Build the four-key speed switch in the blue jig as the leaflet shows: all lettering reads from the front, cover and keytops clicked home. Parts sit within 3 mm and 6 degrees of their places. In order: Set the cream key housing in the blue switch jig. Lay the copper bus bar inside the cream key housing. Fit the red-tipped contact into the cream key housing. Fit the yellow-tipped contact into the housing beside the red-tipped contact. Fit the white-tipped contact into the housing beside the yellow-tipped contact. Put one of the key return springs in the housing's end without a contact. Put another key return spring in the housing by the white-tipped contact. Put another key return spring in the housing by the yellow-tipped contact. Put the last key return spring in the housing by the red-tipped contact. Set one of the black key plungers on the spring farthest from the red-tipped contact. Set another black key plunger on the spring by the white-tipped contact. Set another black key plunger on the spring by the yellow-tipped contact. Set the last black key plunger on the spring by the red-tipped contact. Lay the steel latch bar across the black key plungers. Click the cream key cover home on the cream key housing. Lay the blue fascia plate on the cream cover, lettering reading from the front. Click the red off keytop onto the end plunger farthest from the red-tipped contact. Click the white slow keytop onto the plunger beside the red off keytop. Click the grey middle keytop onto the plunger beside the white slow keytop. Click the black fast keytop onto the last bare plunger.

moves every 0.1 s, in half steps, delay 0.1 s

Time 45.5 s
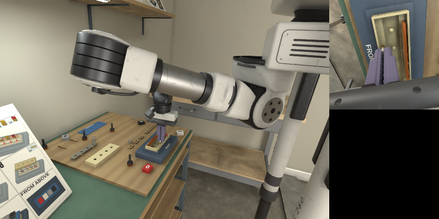C521 R500598417499600500405499532003e472512336

hold
hold
hold
hold
hold
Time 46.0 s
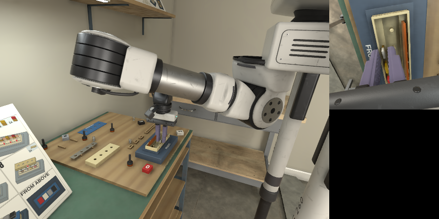C521 R500598417499600501405499531014e472513336

hold
hold
hold
hold
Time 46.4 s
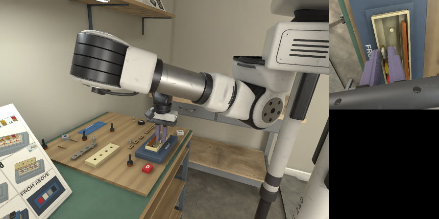C521 R500598417499600501405499532014e472513336

hold
hold
R497484500
R490470500
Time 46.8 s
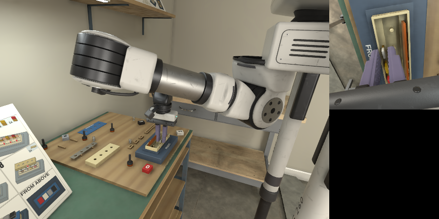C521 R500598417499600500405499532014e472513336

R461466506
R427474516500500500512
R403486523500502500500
R393496523
